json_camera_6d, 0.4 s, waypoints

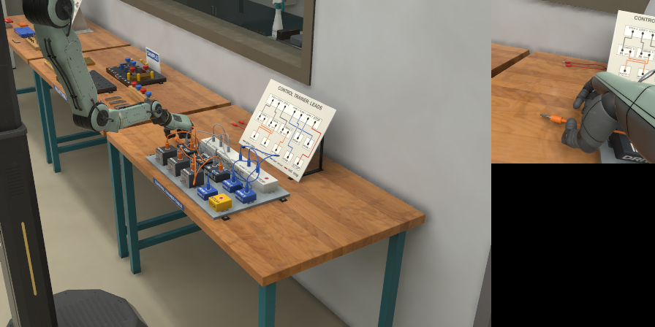R -285 -117 2593, -10 60 80, 93 -23 29, 13, tips 22 34 129, 23 78 131, 8 53 90, -13 48 80. Base. Camera 1078, 1 -90 -44
{"arm": {"position": [-0.285, -0.117, 2.593], "rotation": [-0.361, -0.769, 0.527, 0.927, -0.234, 0.294], "gripper": 0.013, "thumb": [0.022, 0.034, 0.129], "index": [0.023, 0.078, 0.131], "middle": [0.008, 0.053, 0.090], "ring": [-0.013, 0.048, 0.080]}, "base": [0.000, 0.000, 0.000]}

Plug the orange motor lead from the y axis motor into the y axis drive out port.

{"arm": {"position": [-0.294, -0.104, 2.623], "rotation": [-0.361, -0.768, 0.529, 0.927, -0.233, 0.294], "gripper": 0.008, "thumb": [0.022, 0.036, 0.128], "index": [0.024, 0.076, 0.130], "middle": [0.008, 0.053, 0.088], "ring": [-0.014, 0.048, 0.078]}, "base": [0.000, 0.000, 0.000]}
